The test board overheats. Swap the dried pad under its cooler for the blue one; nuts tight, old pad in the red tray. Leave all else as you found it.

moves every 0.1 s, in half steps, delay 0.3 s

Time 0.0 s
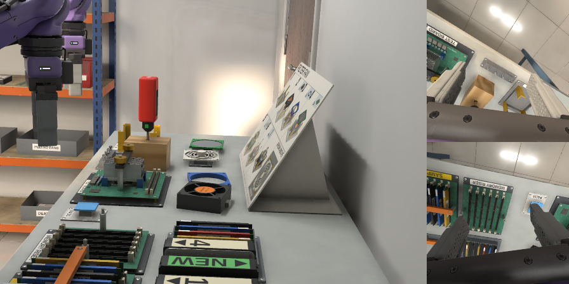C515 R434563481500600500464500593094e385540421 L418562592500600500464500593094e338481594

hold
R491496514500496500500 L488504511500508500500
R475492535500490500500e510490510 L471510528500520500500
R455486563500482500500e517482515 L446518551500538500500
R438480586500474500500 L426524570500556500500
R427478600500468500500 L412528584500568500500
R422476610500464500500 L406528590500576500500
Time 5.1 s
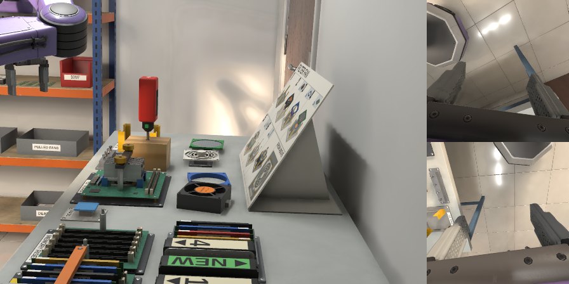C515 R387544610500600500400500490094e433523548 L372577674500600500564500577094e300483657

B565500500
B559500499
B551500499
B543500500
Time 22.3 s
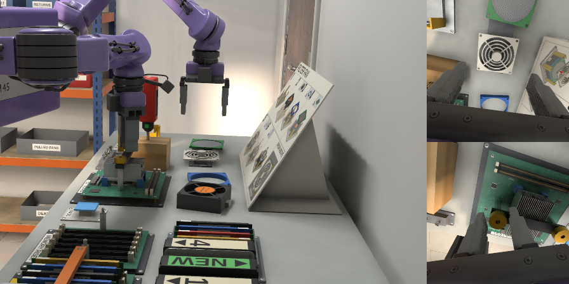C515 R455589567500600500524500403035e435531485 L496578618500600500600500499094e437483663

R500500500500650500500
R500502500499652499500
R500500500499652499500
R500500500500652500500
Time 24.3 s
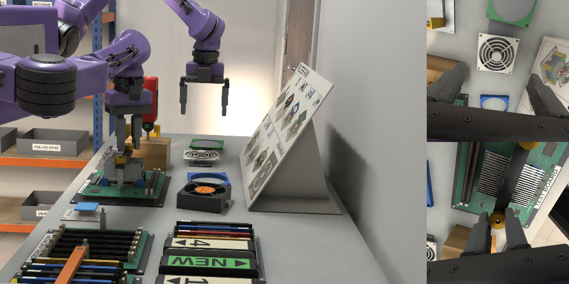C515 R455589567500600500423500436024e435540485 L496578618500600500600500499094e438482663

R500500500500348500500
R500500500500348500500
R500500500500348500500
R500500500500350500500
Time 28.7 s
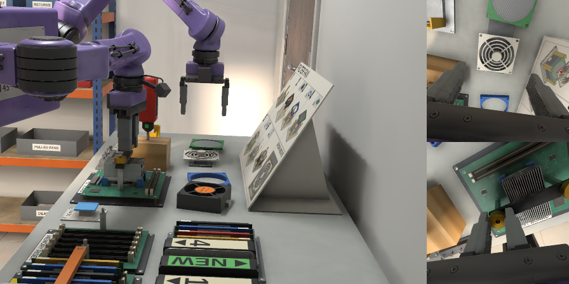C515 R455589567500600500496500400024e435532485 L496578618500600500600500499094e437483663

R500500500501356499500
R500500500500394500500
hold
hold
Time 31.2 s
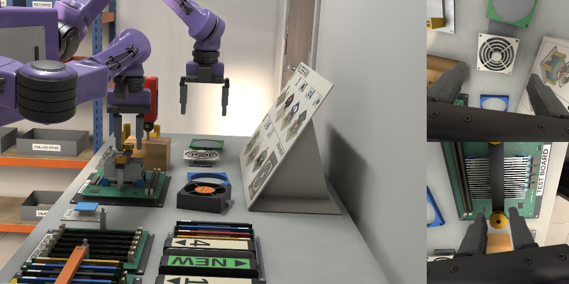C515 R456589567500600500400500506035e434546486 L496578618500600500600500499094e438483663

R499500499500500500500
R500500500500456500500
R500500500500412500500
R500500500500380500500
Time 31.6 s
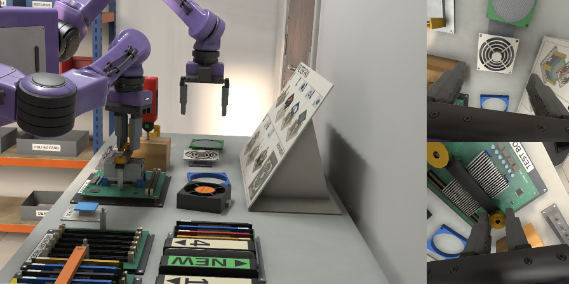C515 R455589567500600500412500547025e434550487 L496578618500600500600500499094e438483663

R500500500500360500500
R500500500500352500500
R500500500500350500500
R500500500501350499500
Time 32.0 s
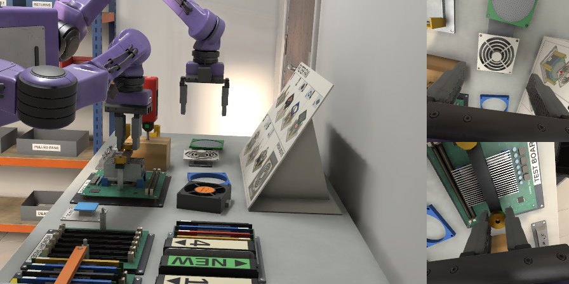C515 R455589567500600500400500493025e434545486 L496578618500600500600500499094e438483663

R501500499501350499500
R501500499501350499500
R501500499500350497500
R501500499500348497500
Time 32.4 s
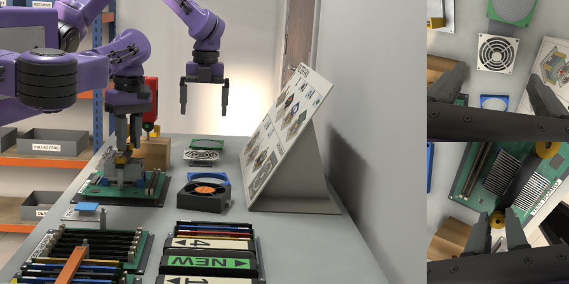C515 R455589567499600500438500422025e435538485 L496578618500600500600500499094e438483663

R501500499501348499500
R500500500500348500500
R500500500500350500500
R500500500500356500500e499476501
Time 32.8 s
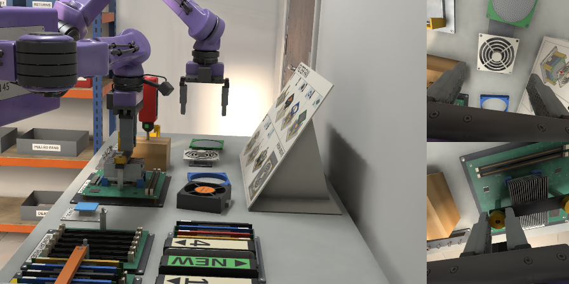C515 R455589567500600500516500401025e435531485 L496578618500600500600500499094e438483663

R500500500500396500500
R500500500500440500500
hold
hold
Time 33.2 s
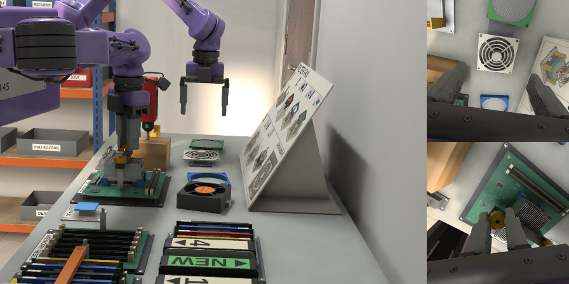C515 R455589566500600500581500441025e435526485 L496578618500600500600500499094e438483663

hold
hold
R500500500500524500511
R500500500500552500500
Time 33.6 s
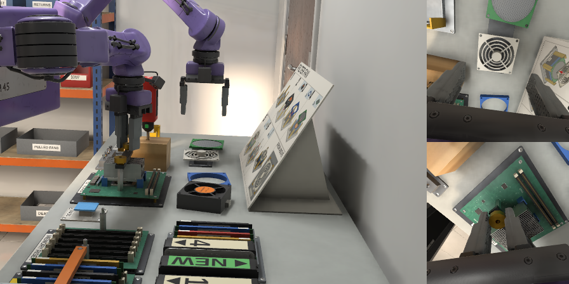C515 R455589566500600500587500450025e435526486 L496578618500600500600500499094e438483663

R500500500500590500500
R500500500500620500500
R500500500500638500500
R500500500500648500500
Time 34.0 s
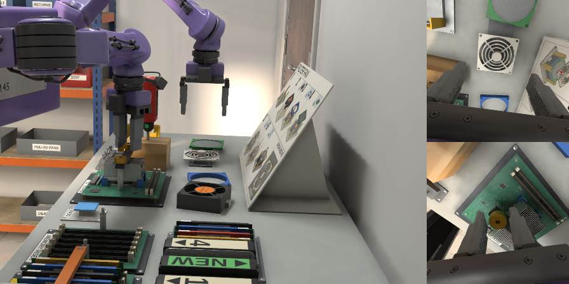C515 R455589567500600500573500432036e435527485 L496578618500600500600500499094e438483663

R500500500500650500500
R500500500500652500500
R500500500500650500500
R500500500500650500500
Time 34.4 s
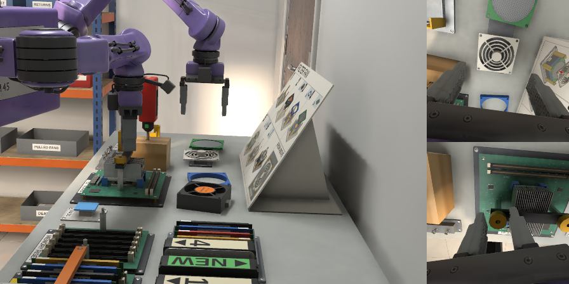C515 R455589567500600500504500400036e435532485 L496578618500600500600500499094e438483663

R500500500500650500500
R500500500500652500500
R500500500499652501500
R500500500499652501500e496552507
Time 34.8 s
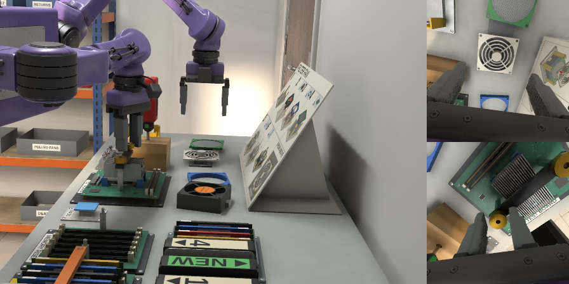C515 R455589567500600501429500430036e435538485 L496578618500600500600500499094e438483663

R500502500499650501500
R500500500500644500500
R500500500500604500500
R500500500500556500479
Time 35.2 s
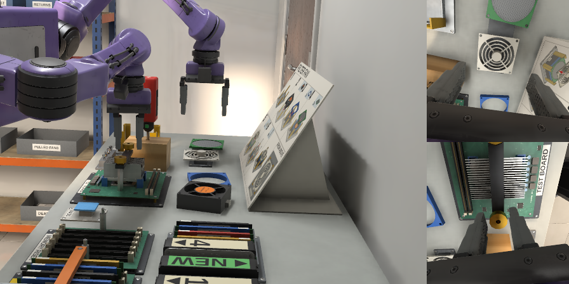C515 R456589567500600500400500506036e434546486 L496578618500600500600500499094e438483663

R499500499500498500500
R500500500499456499500
R500500500500412500500
R500500500500382500500
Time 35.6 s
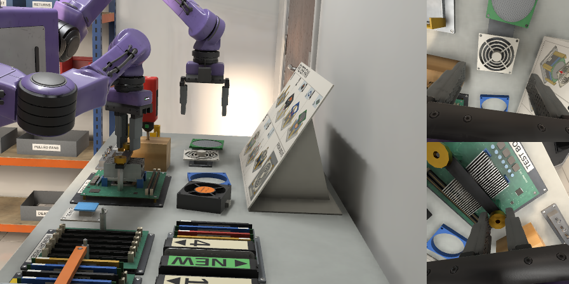C515 R455589567500600500412500547025e434550487 L496578618500600500600500499094e437483663

R500500500500360500500
R500500500499352499500
R501500499500350500500
R501500499500350500500
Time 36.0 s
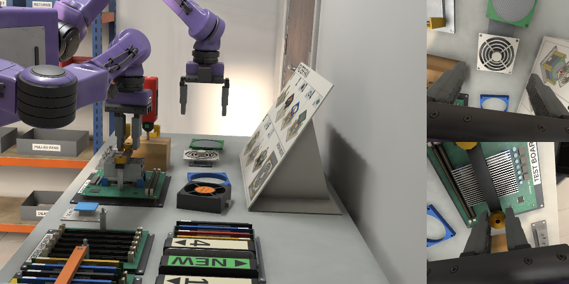C515 R455589567500600500400500493025e434545486 L496578618500600500600500499094e438483663

R501500499501350499500
R501500499501348499500
R501500499501348499500
R501500499501348499500
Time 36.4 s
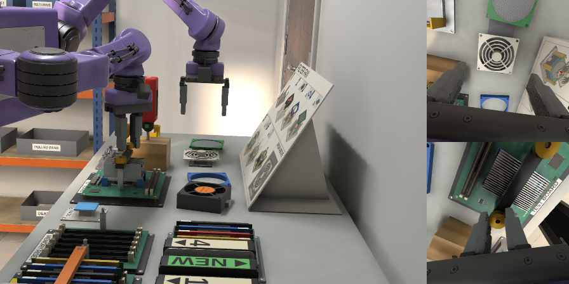C515 R455589567499600500438500422025e435537485 L496578618500600500600500499094e438483663

R501500499501350499500
R501500499501350499500
R500500500501348499500
R500500500501356499500
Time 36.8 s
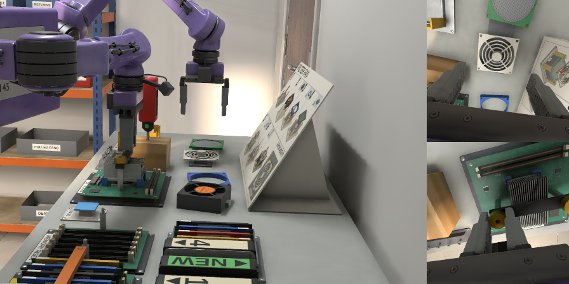C515 R455589567499600500516500401025e435531485 L496578618500600500600500499094e437483663

R500500500500394500500
hold
R500500500500476500500
hold
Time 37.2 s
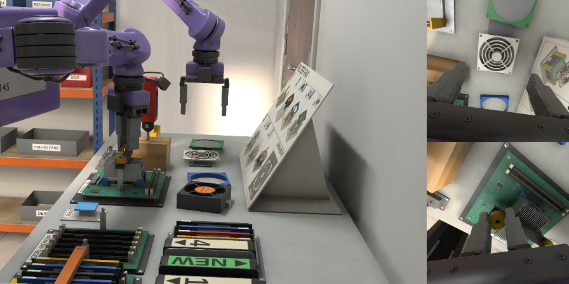C515 R455589566500600500581500441025e435525486 L496578618500600500600500499094e437483663

hold
hold
R500500500500524500510
R500500500500552500500e501516499
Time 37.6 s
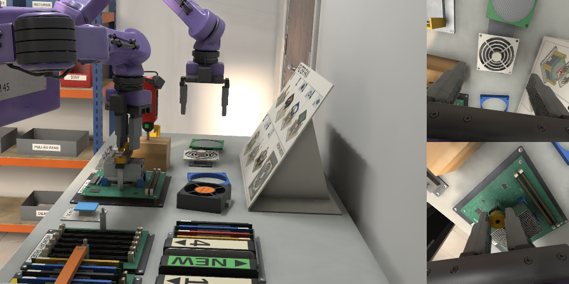C515 R455589566500600500587500450025e434524486 L496578618500600500600500499094e437483663

R500500500500592500500
R500500500500620500500
R500500500500640500500
R500500500500648500500
R500500500500650500500
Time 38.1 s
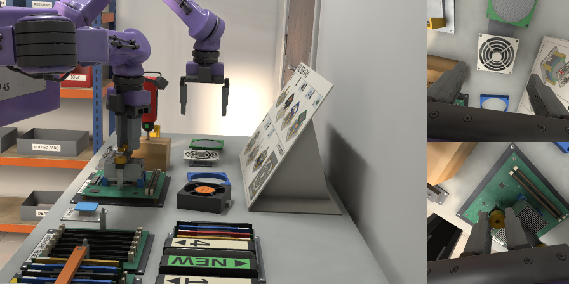C515 R455589566500600500568500426030e435527485 L496578618500600500600500499094e437483663

R500500500500650500500e500542500 Le500500500
R500500500500650500500
R500500500500652500500
R500500500500652500500
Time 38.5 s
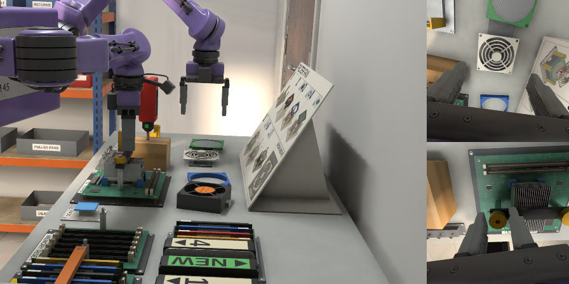C515 R455589567500600500494500400035e435533485 L496578618500600500600500499094e437483663

R500502500499652501500
R500500500499650501500
R500500500500650500500
R500500500500650500500
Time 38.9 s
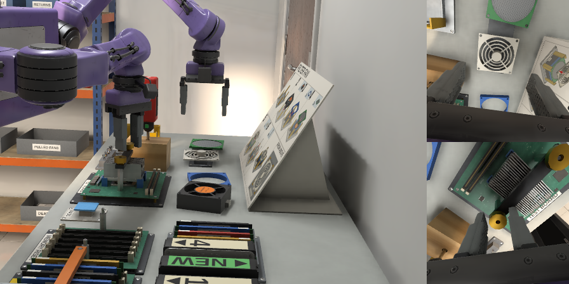C515 R455589567500600501422500438035e435540485 L496578618500600500600500499094e437483663

R499500501500644500500
R499500501500604500500
R500500500500556500480
R500500500500500500500
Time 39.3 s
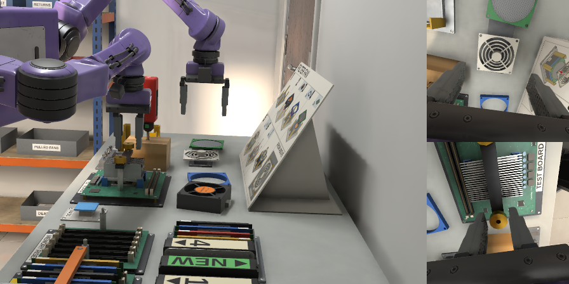C515 R456589566500600500401500516035e434547486 L496578618500600500600500499094e437483663

R500500500500456500500
R500500500500412500500
R500500500500380500500
R500500500500360500500
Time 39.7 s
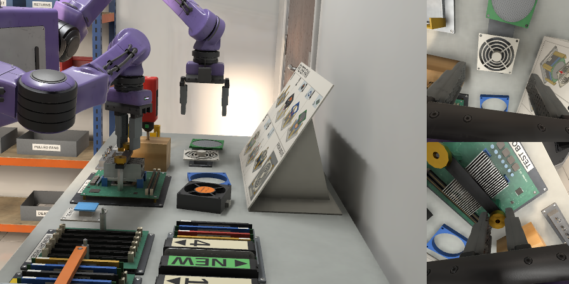C515 R455589567500600500411500545024e434548487 L496578618500600500600500499094e437483663

R501500499500352500500
R501500499499350499500
R501500499499350499500
R501500499499350499500
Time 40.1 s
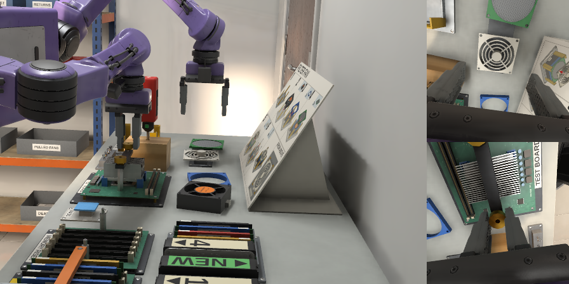C515 R455589567500600501401500483024e435542486 L496578618500600500600500499094e438483663

R501500499500350500500e501466499
R501500499501348499500
R501500499501348499500
R501500499501348499500
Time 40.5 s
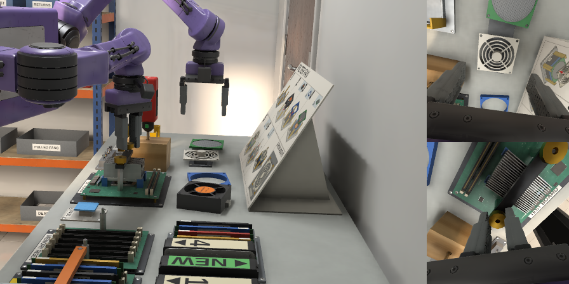C515 R455588567500600500446500416024e435535485 L496578618500600500600500499094e438483663

R501500499501350499500
R501500499501350499500
R500500500500356500500
R500498500500394500500
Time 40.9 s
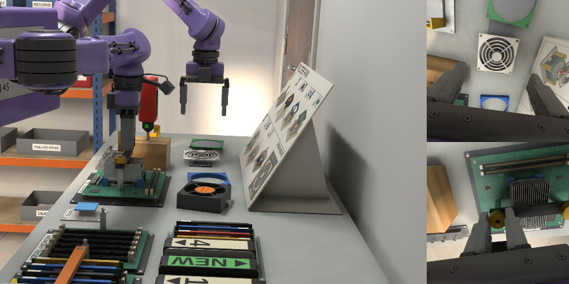C515 R455588567500600500527500404024e435529485 L496578618500600500600500499094e437483663

R500496500
R500494500
hold
hold
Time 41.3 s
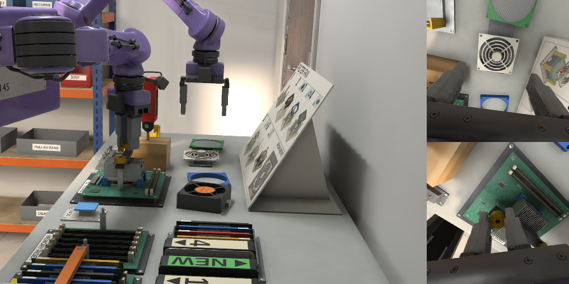C515 R455588566500600500584500445024e435525486 L496578618500600500600500499094e437483663

hold
R500500500
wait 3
R500498500500500500511
R500496500500508500500
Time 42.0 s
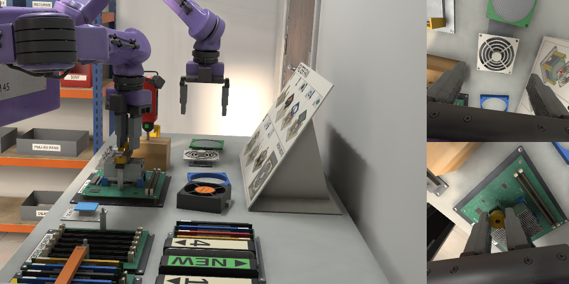C515 R455588566500600500586500450024e435525486 L496578618500600500600500499094e437483663

R500496500500546500500
R500498500500592500500
R500500500500628500500
R500502500500644500500
R500502500500650500500
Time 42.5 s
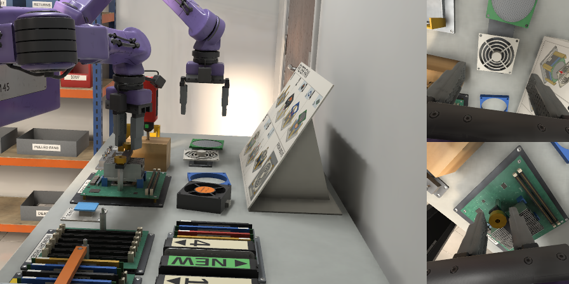C515 R455588566500600500580500440035e435525485 L496578618500600500600500499094e437483663

R500502500500650500500
R500502500500652500500
R500502500500650500500e500542500
R500502500500652500500
